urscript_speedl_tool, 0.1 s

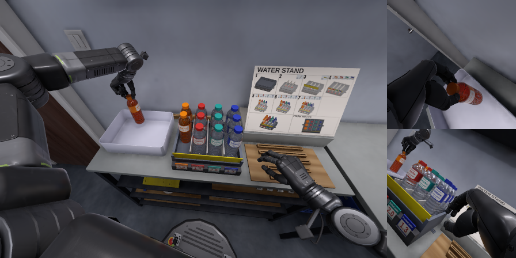R 244 436 226, -29 71 64, -29 -71 65, 16, tips 15 31 124, 24 62 126, 6 62 126, -10 40 66, -21 39 60. L -324 373 563, 0 100 0, 93 0 -37, 22, tips 16 -28 124, 23 -64 125, 7 -66 126, -10 -41 59, -21 -40 53. Base. Head 19 45. Camera 587, -1 74 67, 100 2 0

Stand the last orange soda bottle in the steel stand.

speedl(in_tool([0.000, 0.000, 0.000, 0.00, 0.00, 0.00]), a=5) # right
rq_move(213) # right
set_thumb([0.000, 0.000, 0.000]) # right
set_index([0.000, 0.000, 0.000]) # right
set_middle([0.000, 0.000, 0.000]) # right
set_ring([0.000, 0.000, 0.000]) # right
set_little([0.000, 0.000, 0.000]) # right
speedl(in_tool([-0.009, 0.012, -0.204, 0.01, -0.01, 0.77]), a=5) # left
rq_move(235) # left
set_thumb([0.000, 0.000, 0.000]) # left
set_index([0.000, 0.000, 0.000]) # left
set_middle([0.000, 0.000, 0.000]) # left
set_ring([0.000, 0.000, 0.000]) # left
set_little([-0.002, -0.002, -0.013]) # left
set_base([0.000, 0.000, 0.00])
set_head([0.00, 0.00])
